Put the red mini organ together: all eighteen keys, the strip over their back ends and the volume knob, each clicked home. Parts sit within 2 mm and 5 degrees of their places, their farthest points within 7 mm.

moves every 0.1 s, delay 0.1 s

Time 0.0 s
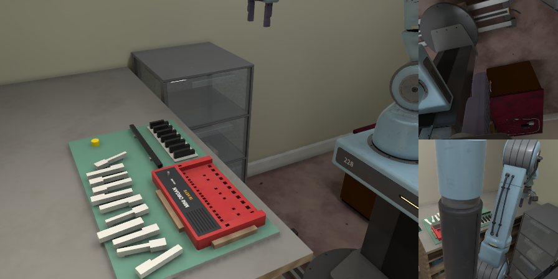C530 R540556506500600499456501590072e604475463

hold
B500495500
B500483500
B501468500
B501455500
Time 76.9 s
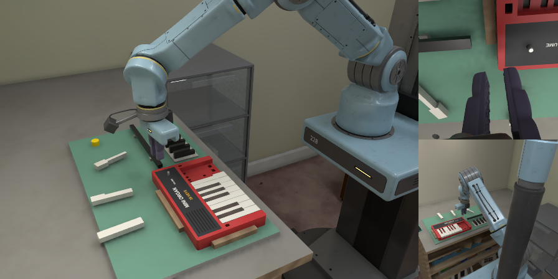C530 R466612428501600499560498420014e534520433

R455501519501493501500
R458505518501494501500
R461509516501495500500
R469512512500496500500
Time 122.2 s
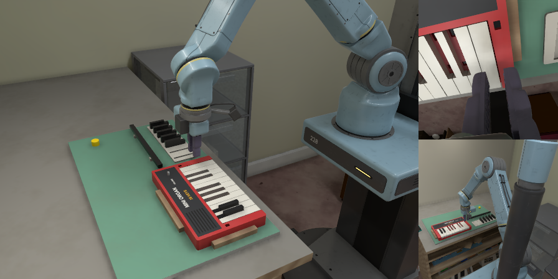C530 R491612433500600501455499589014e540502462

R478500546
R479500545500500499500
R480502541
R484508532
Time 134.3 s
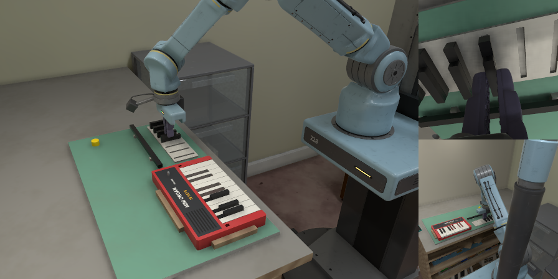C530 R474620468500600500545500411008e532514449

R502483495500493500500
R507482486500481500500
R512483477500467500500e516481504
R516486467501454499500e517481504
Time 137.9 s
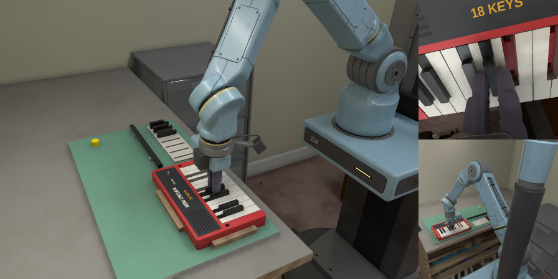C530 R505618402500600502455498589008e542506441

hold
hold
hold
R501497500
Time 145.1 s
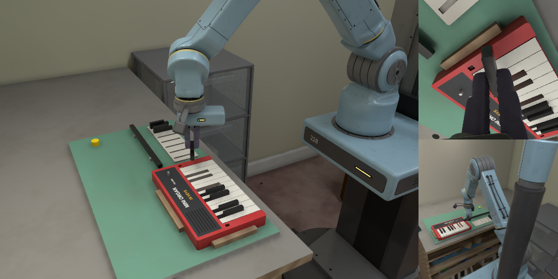C530 R492610428500600500599500485008e550500439

R518500463499553500500
R517501463500552500500
R515505468500544500500
R511511478500532500500
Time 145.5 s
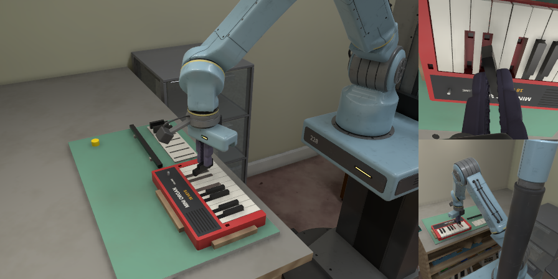C530 R500611412500600500562500422008e559504422

R506513487500521500500
R503512493500510500500
R501507497
R501503500499501500500
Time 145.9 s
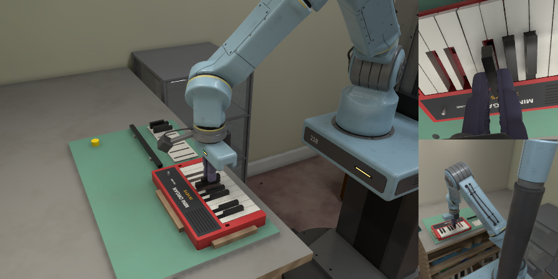C530 R501615408500600500545500411008e560507417

hold
R500500500500500500500
R500500500
R500501500
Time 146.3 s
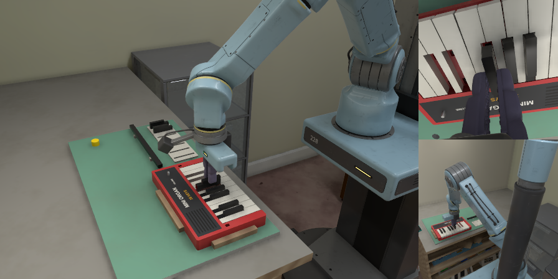C530 R502616408500600499545499411008e560507417

R500502501
R500504500
R500506500
R500506500
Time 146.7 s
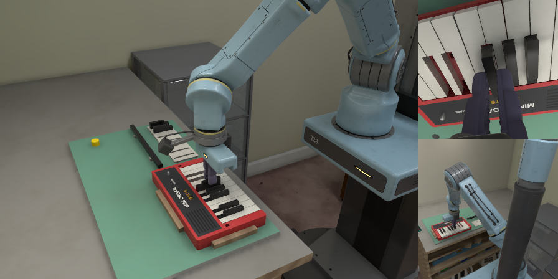C530 R502617408500600499545499411008e559508417

R500504500
R500502500
hold
hold
R500500500500500500510
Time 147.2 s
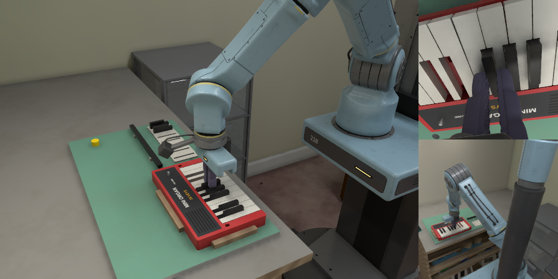C530 R502618408500600499545499411008e559509416

R500500500500500500506
hold
hold
hold
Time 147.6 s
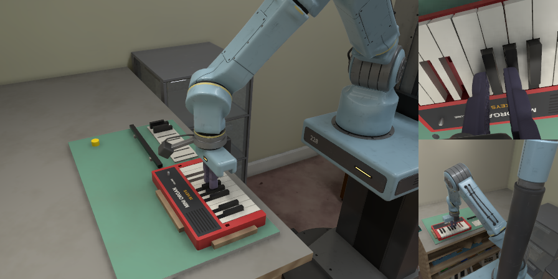C530 R502618408500600499545499411014e559509416

R500498500
R499494501
R500493500
R501494499
R502497496499500499500
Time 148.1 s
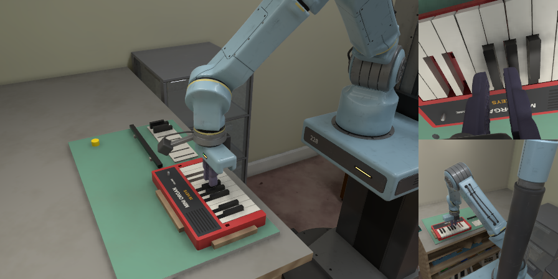C530 R502616408500600499545499411014e560507417

R503500493498500498500e497498505
R503504495498500498500e496500504
R501507498
R500509500
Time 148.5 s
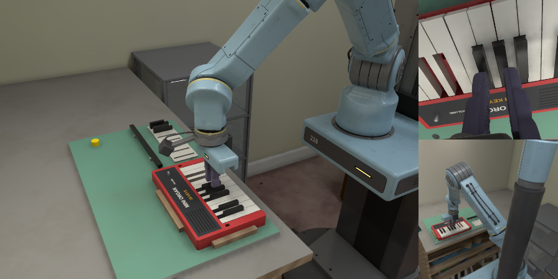C530 R503617406502600497545496411014e559508418

R499510500
R500507500
R500507500500500500500
hold
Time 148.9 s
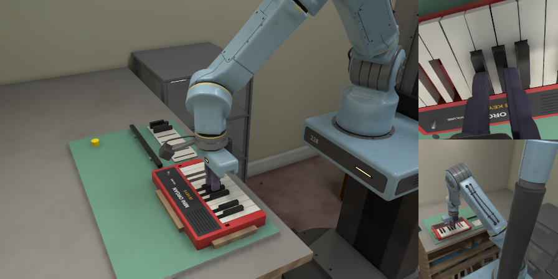C530 R503618406502600497545496411014e558508417

hold
R500500500
R500492501
R497486506
R494485513
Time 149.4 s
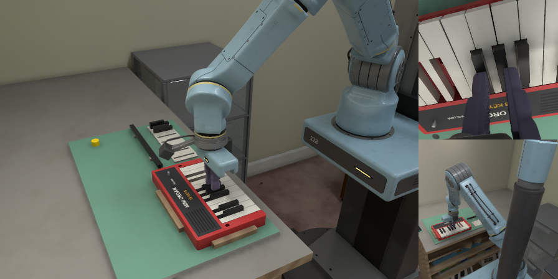C530 R502617406502600497545496411014e559508418

R488490525
R484494535
R480498542501500500500
R478500545
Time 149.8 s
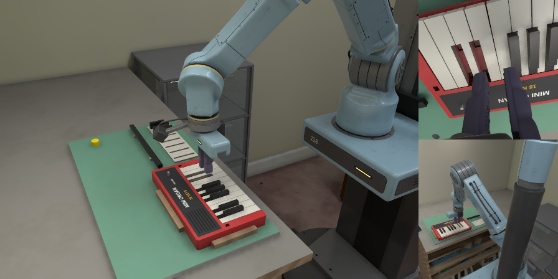C530 R497612419502600497545496411014e554505426

R478500545
R478500546501500501500
R478500545e480502525
R478500546
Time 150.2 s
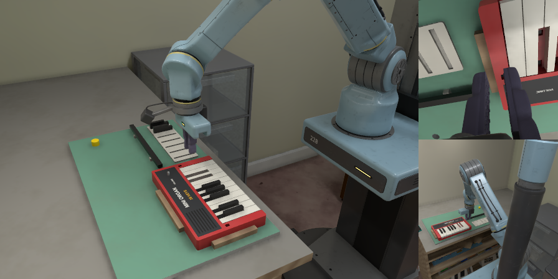C530 R487612439501600498545498411014e546506436

R477500547
R478500546
R478500546501500500500
R478500545
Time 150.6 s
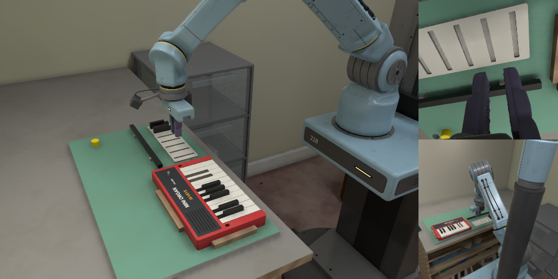C530 R478612459501600498545498411014e537509447

R479501542501500501500
R481502540
R485507531
R489512522
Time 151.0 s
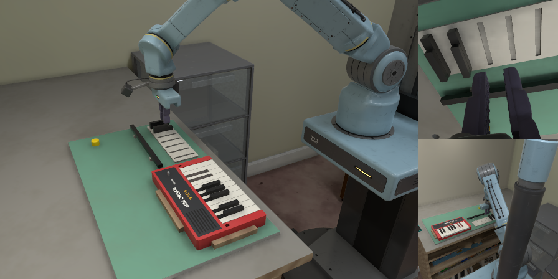C530 R469613477501600499545499411014e530514456

R493513513
R498510506
R499506501
hold
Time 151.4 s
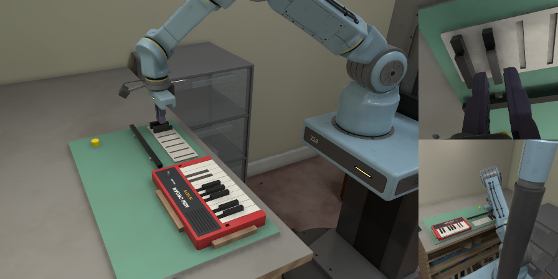C530 R467618482501600499545499411014e527517458

hold
hold
R500504500
R500508499
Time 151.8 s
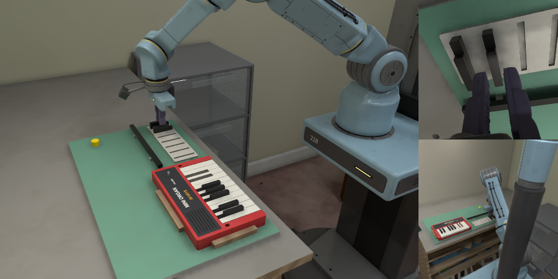C530 R467619482501600499545499411014e527517458

R500508499
R500506499
R501503499
hold
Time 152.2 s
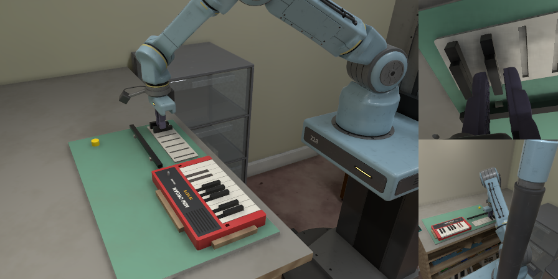C530 R467622481501600499545499411014e526519458

hold
R500500500500500500486
hold
hold
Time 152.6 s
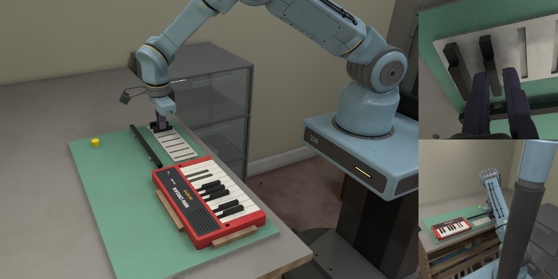C530 R467622481500600499545499411008e526519458

hold
hold
hold
R500496500
R500492499
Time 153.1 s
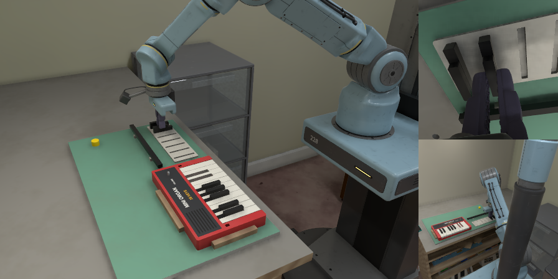C530 R467621481501600499545499411008e526518458

R501487498500498500500
R502483496501494500500
R506481488500483500500e512483502
R510483479500471500500e515480502
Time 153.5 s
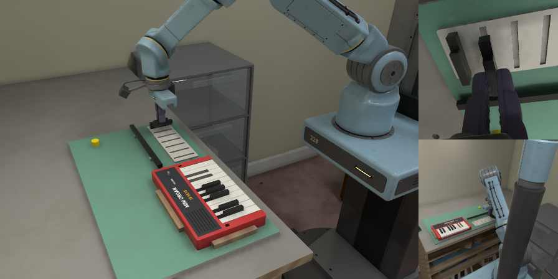C530 R468614478500600500556500417008e530513458

R514487472500461500500e516480500
R517491464500452499500e516482499
R518496462500449499500e514485499
R518499462500448500500e512488499
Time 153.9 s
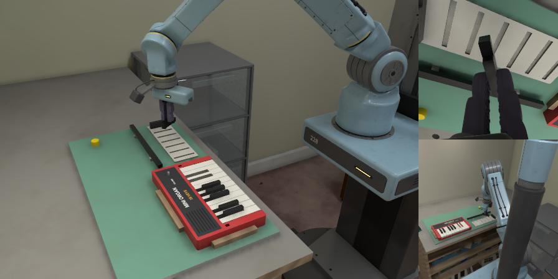C530 R475610464501600500595499470008e537505458

R518500463500449500500e510490499
R518500463500449500500e509492499
R517500463500450499500e507493499
R518500463500450499500
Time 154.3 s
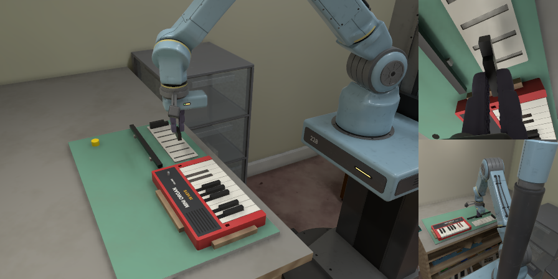C530 R482610448501600500589500546008e541502457

R518500463500450500500
R518500462500448500500
R518500462500449500500
R518500463500450500500
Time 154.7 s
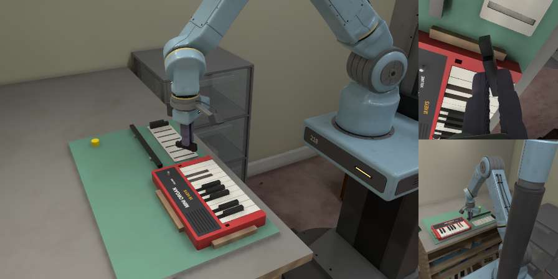C530 R490610432501600500532500595008e543500455

R517500465500452500500
R515502468500457499500
R513507474500464499500
R509512481500474500500
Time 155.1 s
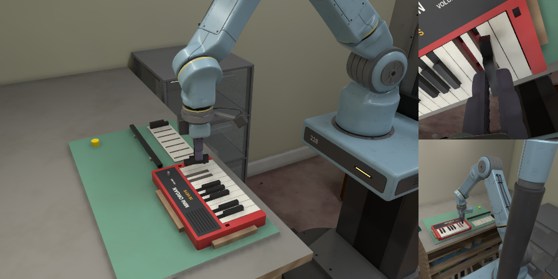C530 R496610419501600500473500596008e543501453

R505512490500486500500
R502510495500494500500
R500506499500498500500
R500502500
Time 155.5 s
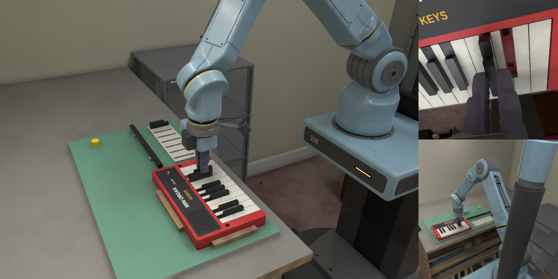C530 R498615415501600500455500589008e540504451

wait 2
R500501500
R500503501
R500505501
R500506500
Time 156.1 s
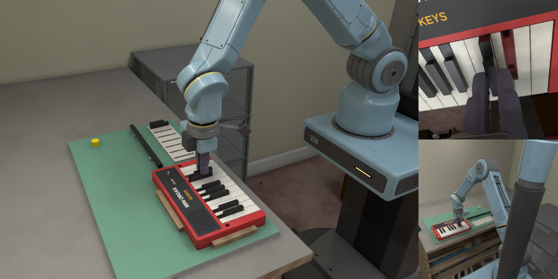C530 R498616415501600500455500589008e540504451

R500506500
R500505500
hold
hold
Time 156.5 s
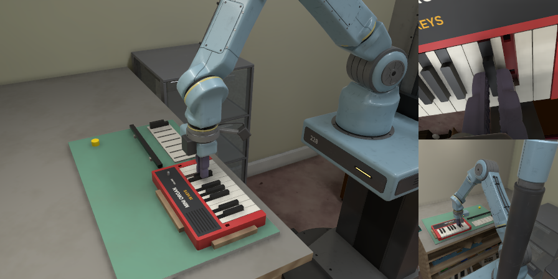C530 R498618415501600500455500589008e539505450

hold
R500500500500500501510
R500500500500500501506
hold
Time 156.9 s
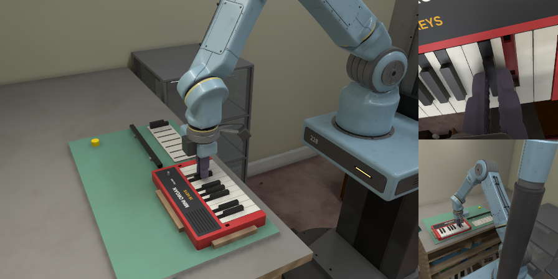C530 R498618415500600500455500589014e539505450

hold
R500498500
R500494499
R500493499
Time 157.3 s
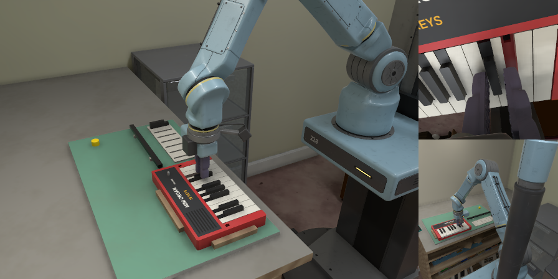C530 R498618415500600500455500589014e540505450

R500494500
R499497504501500500500
R497499507502500501500
R497503507502500501500
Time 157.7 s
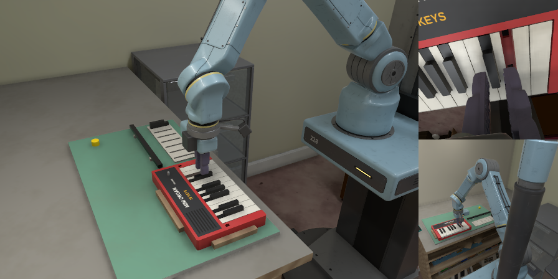C530 R498616416500600501455499589014e541504450

R498506503e496504501
R499509500
R500510499
R501508500
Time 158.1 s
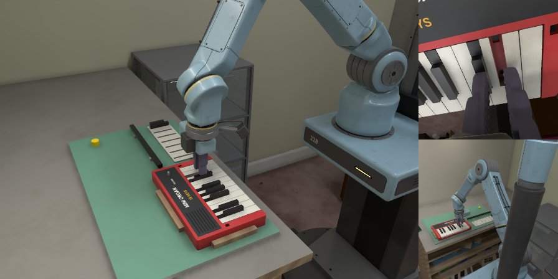C530 R497618417499600502455497589014e539505450

hold
hold
R500500500
R500493501
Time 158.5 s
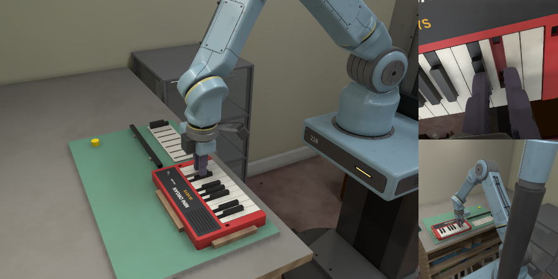C530 R497618417499600502455498589014e539505451

R498487506
R494485514
R487489526
R483494536
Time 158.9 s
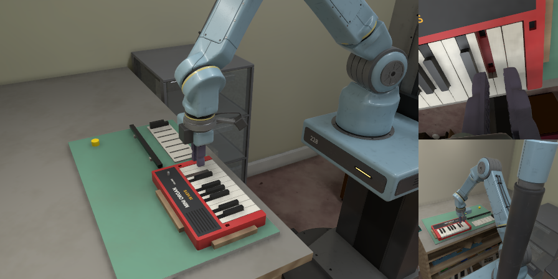C530 R495613423499600503455497589014e541502455

R479498544499500500500
R477500547
R476500549
R477500549500500499500
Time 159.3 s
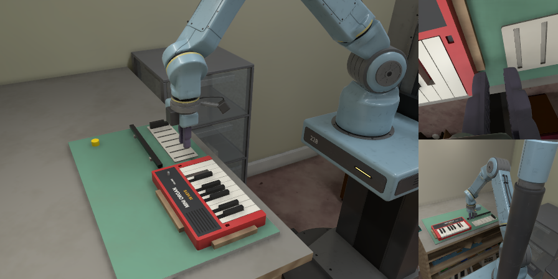C530 R485612443499600501455498589014e537503468

R477500549499500499500
R477500548
R477500548e492510532
R477501547
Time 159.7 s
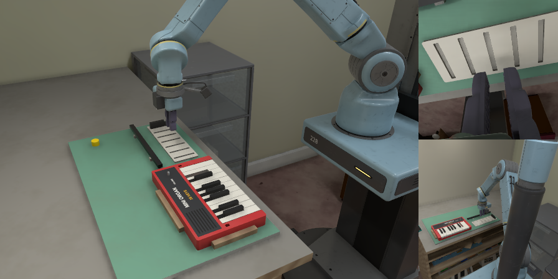C530 R475612464500600500455500589014e534506482

R478501545499500500500
R481502541
R484507533
R488512523
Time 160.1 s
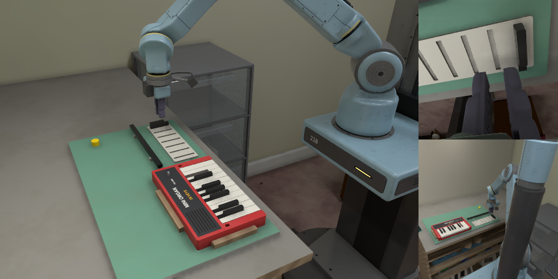C530 R467614482500600499455501589014e531512492

R493513513500500500500
R498510506
R499506502
hold
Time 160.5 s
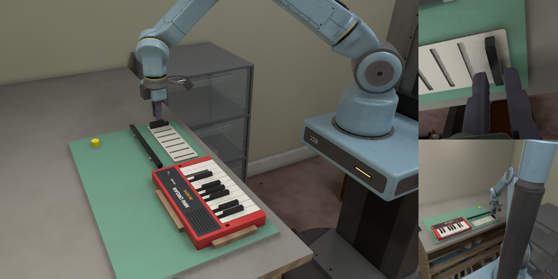C530 R465618486500600499455501589014e528516494

hold
hold
R500504500
R500507500
R499508500
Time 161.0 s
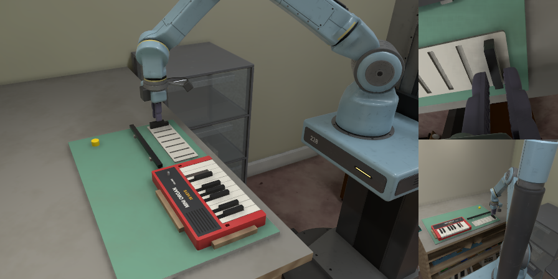C530 R465620486500600499455501589014e528517494

R499506501
hold
hold
R500500500
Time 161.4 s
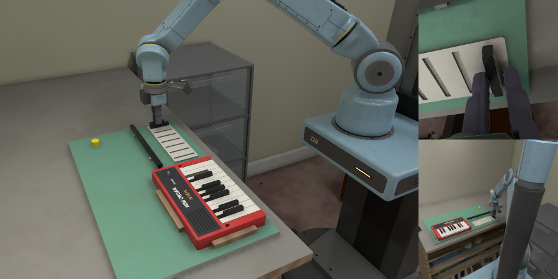C530 R464621486500600499455501589014e527518494

R500500500500500500486
hold
hold
hold
